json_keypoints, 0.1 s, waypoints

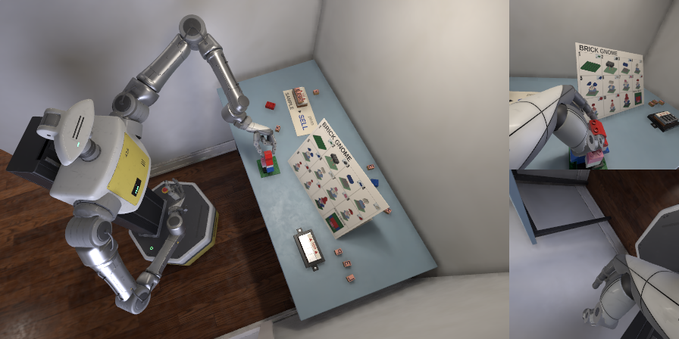R 141 91 719, -55 76 34, 21 52 -83, 26, tips 14 21 134, 16 81 135, 7 47 80, -11 44 71. L 627 187 911, 24 -68 -69, -94 -33 0, 17, tips 15 -28 134, 17 -74 136, 7 -49 68, -11 -47 60. Base. Camera 670 -359 1959, -8 40 -91, 100 9 -5
{"right": {"points": [207.5, -0.7, 678.3, 136.6, 79.0, 737.9, 146.2, 102.9, 699.5], "thumb": [13.8, 21.2, 133.9], "index": [16.1, 80.6, 135.2], "middle": [6.5, 46.5, 79.8], "ring": [-10.7, 43.6, 70.9]}, "left": {"points": [598.0, 268.5, 994.0, 609.3, 180.5, 911.1, 644.1, 192.7, 911.1], "thumb": [14.9, -28.5, 133.9], "index": [17.5, -74.2, 135.8], "middle": [7.3, -49.0, 68.0], "ring": [-10.9, -46.7, 60.2]}, "base": [0.0, 0.0, 0.000]}

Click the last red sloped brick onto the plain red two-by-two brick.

{"right": {"points": [207.3, -1.1, 678.2, 136.3, 78.5, 738.0, 146.0, 102.6, 699.1], "thumb": [13.9, 21.4, 133.8], "index": [16.0, 80.6, 135.2], "middle": [6.5, 46.7, 80.0], "ring": [-10.8, 43.6, 70.6]}, "left": {"points": [597.6, 267.5, 1009.8, 604.7, 178.8, 926.0, 648.7, 194.4, 926.2], "thumb": [13.9, -21.0, 133.7], "index": [17.2, -82.0, 135.4], "middle": [7.3, -47.5, 73.0], "ring": [-10.9, -45.7, 64.2]}, "base": [0.1, 0.2, 0.000]}
